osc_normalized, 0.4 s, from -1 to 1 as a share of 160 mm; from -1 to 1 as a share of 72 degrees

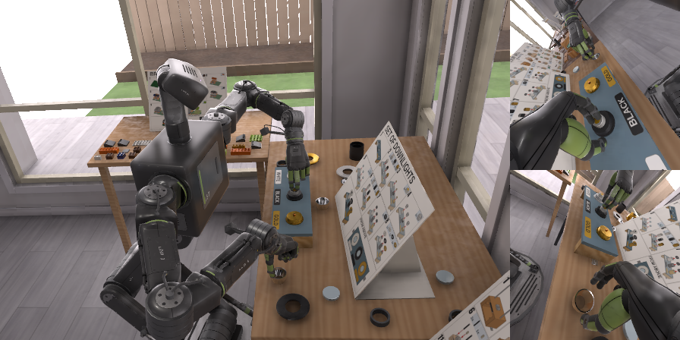R 316 -116 881, -1 -1 -100, 22 98 -1, 54, tips 15 12 125, 24 81 125, 6 82 126, -10 40 66, -21 39 59. L 291 244 921, 1 -1 -100, -29 96 -1, 30, tips 15 -23 124, 24 -69 124, 6 -69 124, -10 -40 66, -22 -39 60. Base. Camera 567 -977 1752, -27 81 -52, 96 27 -8

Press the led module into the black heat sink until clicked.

[0.000, 0.002, 0.000, 0.000, 0.000, 0.000, -0.14, 0.000, 0.000, 0.000, 0.000, 0.000, 0.000, 0.000, 0.000, 0.000, 0.000, 0.000, 0.000, 0.000, 0.000, 0.000, 0.000, 0.005, 0.050, 0.000, 0.000, 0.000, 0.14, -0.001, 0.018, 0.000, -0.001, -0.034, 0.008, -0.001, -0.039, 0.008, 0.000, 0.000, 0.000, 0.000, 0.000, 0.000, 0.000, 0.000, 0.000]
